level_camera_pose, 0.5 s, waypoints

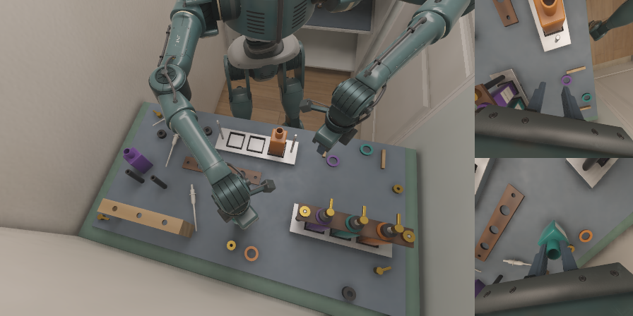R -52 649 117, 0 100 0, 61 0 -79, 24. L 192 603 290, 0 100 0, 70 0 72, 32. Base. Camera 783, -8 91 40, 100 9 0
R487662279500600500561500421024 L548651323500600500570500572032 B500500500

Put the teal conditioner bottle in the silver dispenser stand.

R491652299500600500594500466018
